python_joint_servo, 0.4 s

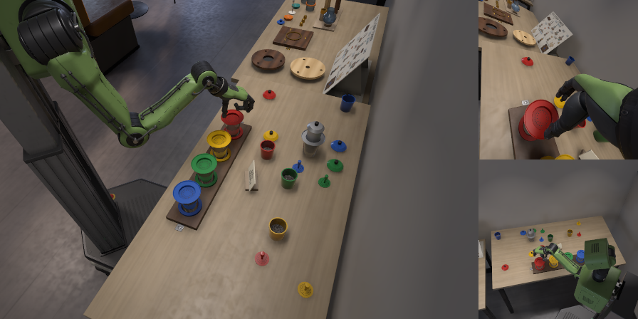R joints 11 2 112 -85 3, 525 -166 137, 1 0 -100, 100 -4 1, 72, tips 16 4 127, 24 90 126, 6 92 125, -10 40 66. Torso joints 785. Base. Camera 188 -955 900, 26 58 -77, 91 -41 0
arm.servo_j([0.193, 0.028, 1.958, -1.492, 0.047])
arm.gripper.move(0.072)
arm.move_thumb(0.016, 0.004, 0.127)
arm.move_index(0.024, 0.090, 0.126)
arm.move_middle(0.006, 0.092, 0.125)
arm.move_ring(-0.010, 0.040, 0.066)
torso.move(0.785)
base.move(0.000, 0.000, 0.000)

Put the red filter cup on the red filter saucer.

arm.servo_j([0.260, 0.150, 1.811, -1.433, 0.239])
arm.gripper.move(0.070)
arm.move_thumb(0.015, 0.003, 0.125)
arm.move_index(0.024, 0.087, 0.125)
arm.move_middle(0.006, 0.087, 0.125)
